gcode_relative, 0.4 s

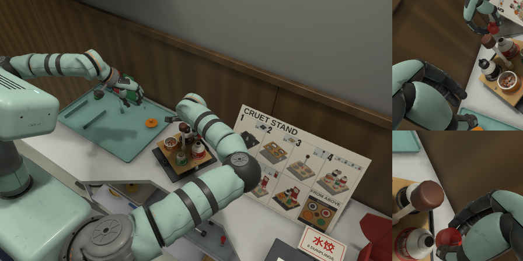R 573 -90 964, -8 -11 -99, 93 34 -12, 23, tips 14 21 104, 17 57 105, 4 57 105. L 493 124 1055, 1 -1 -100, -82 58 -1, 22, tips 13 -22 105, 18 -57 105, 3 -57 105. Base. Camera -32 -489 1765, 56 38 -74, 56 -83 0

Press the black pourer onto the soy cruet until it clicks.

T1 G91 G1 X1.4 Y1.7 Z-26.2 A-0.2 B0.1 C-0.2 S8.0
T2 G91 G1 X-43.3 Y49.4 Z30.9 A0.0 B0.0 C0.0 S22.1
